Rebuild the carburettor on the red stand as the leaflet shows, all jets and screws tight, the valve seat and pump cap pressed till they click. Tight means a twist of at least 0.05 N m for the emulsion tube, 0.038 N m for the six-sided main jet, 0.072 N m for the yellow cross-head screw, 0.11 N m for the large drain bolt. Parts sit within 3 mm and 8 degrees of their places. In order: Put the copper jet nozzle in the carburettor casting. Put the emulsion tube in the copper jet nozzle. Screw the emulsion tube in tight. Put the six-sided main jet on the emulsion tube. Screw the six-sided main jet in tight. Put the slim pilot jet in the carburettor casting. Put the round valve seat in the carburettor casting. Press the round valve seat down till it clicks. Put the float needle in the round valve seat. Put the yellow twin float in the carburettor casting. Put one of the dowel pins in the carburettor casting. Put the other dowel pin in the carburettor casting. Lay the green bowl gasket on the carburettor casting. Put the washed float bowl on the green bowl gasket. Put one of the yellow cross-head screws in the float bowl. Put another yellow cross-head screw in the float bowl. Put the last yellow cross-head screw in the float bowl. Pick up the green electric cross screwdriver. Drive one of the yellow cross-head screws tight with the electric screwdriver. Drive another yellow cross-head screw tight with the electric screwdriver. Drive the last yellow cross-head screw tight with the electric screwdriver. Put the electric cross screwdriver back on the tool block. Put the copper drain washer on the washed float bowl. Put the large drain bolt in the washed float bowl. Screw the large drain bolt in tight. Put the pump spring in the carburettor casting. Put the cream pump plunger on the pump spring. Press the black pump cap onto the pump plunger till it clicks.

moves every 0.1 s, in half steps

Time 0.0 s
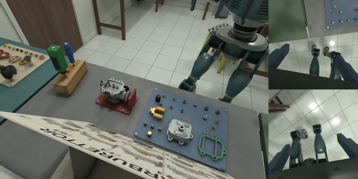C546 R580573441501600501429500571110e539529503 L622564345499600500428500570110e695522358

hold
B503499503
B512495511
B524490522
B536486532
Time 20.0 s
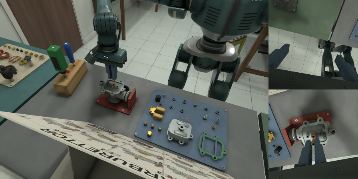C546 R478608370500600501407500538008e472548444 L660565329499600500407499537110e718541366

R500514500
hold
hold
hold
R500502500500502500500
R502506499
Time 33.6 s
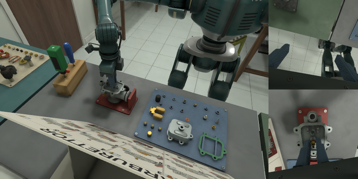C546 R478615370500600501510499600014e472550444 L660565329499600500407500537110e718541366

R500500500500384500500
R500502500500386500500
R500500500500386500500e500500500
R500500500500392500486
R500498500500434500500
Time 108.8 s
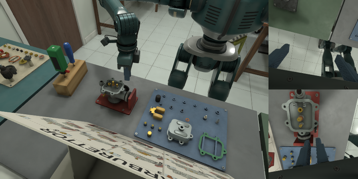C546 R495609373499600500514500599014e472551443 L660565329499600500407500537110e718541366

R599528500502462499500e504496460
R598534501502462499500e508500451
R596538502500464500500
R592536500500464500500
R587538502500466500500
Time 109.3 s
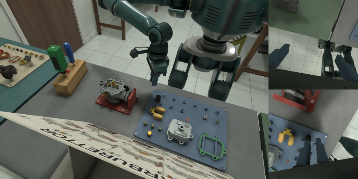C546 R522618373499600500479499598014e475551429 L660565329499600500407500537110e718541366

R572538501500470500500
R550542501499480498500
R530544500499490498500
R512536501
R502526499
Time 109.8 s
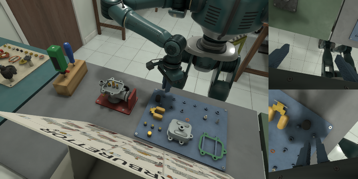C546 R534629373499600500463500593014e478556419 L660565329499600500407500537110e718541366

R500514500
R500506500
hold
R500500500
R500500500
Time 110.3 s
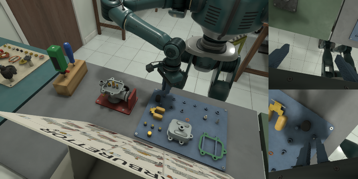C546 R534631373499600500464500593014e478557419 L660565329499600500407500537110e718541366

R501510502502500499500
R505522504
R505524504
R501520502
R500518500501500497500
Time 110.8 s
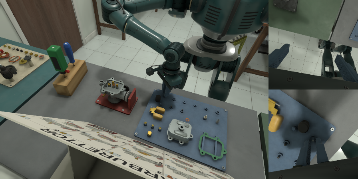C546 R535636374500600501464499593014e479560419 L660565329499600500407499537110e718541366

R500514500
R500508500500500500500
hold
hold
R500500500500500500486
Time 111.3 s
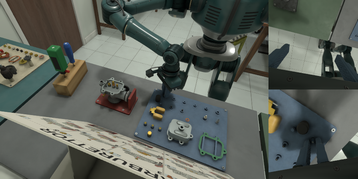C546 R535637374500600501463499593013e479561419 L660565329499600500407499537110e718541366

hold
hold
hold
hold
hold
R500480500e498482501
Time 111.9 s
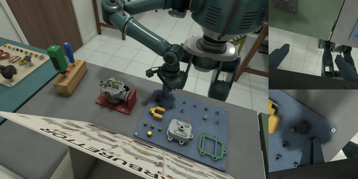C546 R535637374500600501463499593003e479561419 L660565329499600500407500537110e718541366

R497456499
R487432500500504500500
R473418500500510500500
R447424498501520502500
R424438497501530502500
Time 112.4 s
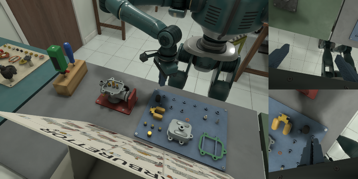C546 R526618373500600501474499597003e476552425 L660565329499600500407499537110e718541366

R411446497500536500500
R407450499500538500500
R404456498500538500500
R402464497501536502500e493490544
R402476497501536502500e496492536
